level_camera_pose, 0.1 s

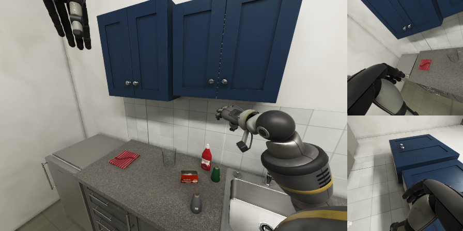R 205 182 462, 20 63 75, -60 -53 60, 50, tips 13 8 105, 18 71 106, 3 71 105, -10 71 102, -23 73 92. L -168 -63 262, 0 100 0, 48 0 -88, 81, tips 13 10 103, 18 -89 104, 3 -89 105, -11 -90 102, -24 -88 86. Camera 1538, 0 31 95, 100 0 0
R551546365520563575440447560050t500500500i500500500m500500500r500500500l500500500 L458484316500600500548500412081t500500500i500500500m500500500r500500500l500500500

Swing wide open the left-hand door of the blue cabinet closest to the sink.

R552555371522550584436442551051i500501500
